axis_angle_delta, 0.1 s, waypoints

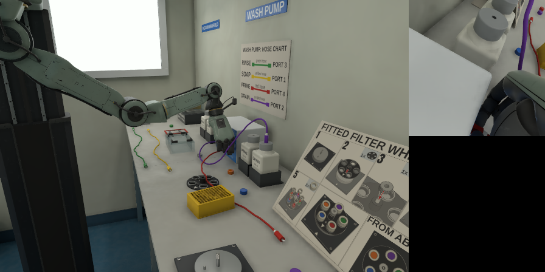R 126 705 50, -27 20 -94, 93 -21 -31, 0, tips 22 42 128, 25 68 131, 8 54 76, -14 51 68. Base. Camera 1075 91 458, -84 45 -29, 48 88 -1

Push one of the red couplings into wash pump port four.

position: -0.1 1.0 0.2; rotation: -0.31 0.15 -0.94 4.1; thumb: 0.4 1.9 -1.0; index: 0.4 -1.9 -1.2; middle: 0.0 0.0 0.0; ring: 0.0 0.1 0.0
base: 0.0 0.0 0.0
